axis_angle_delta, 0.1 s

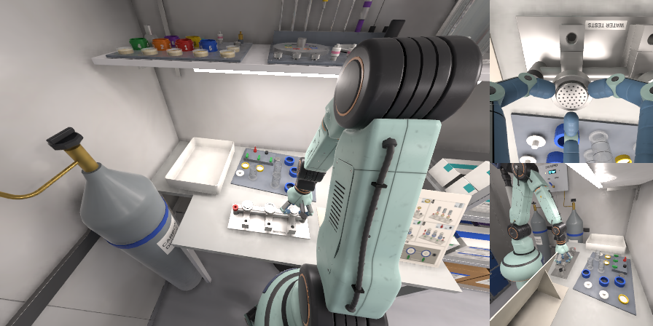R 260 -191 92, 0 1 -100, 92 40 0, 40, tips 0 -28 132, 24 14 132, -24 14 132. Base. Camera 40 170 724, 63 -35 -69, -48 -87 0

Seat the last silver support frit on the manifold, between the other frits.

position: 2.3 -1.4 1.1; rotation: -0.25 -0.43 0.87 0.6; gripper: 4.0; thumb: 0.0 0.0 0.0; index: 0.0 0.0 0.0; middle: 0.0 0.0 0.0
base: 0.0 0.0 0.0
